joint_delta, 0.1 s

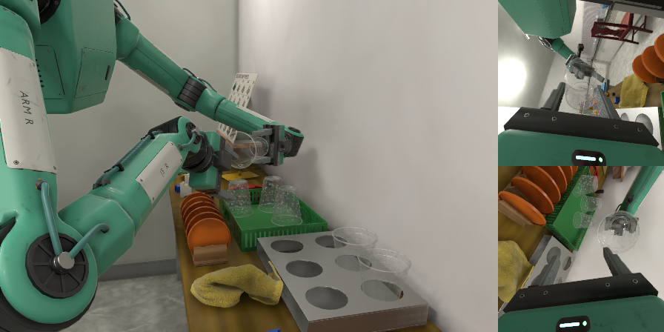R joints 18 37 -64 132 8 -47 106, 398 18 227, 51 70 -50, 13 51 85, 83. L joints 47 44 -72 77 157 -94 -21, 476 176 259, -58 -81 9, -4 -8 -100, 59. Torso joints 818. Base. Camera 347 -817 452, 11 97 -23, 99 -11 0

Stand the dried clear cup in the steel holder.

R450491526496440593513511 L494499504498507500506498 B500500500
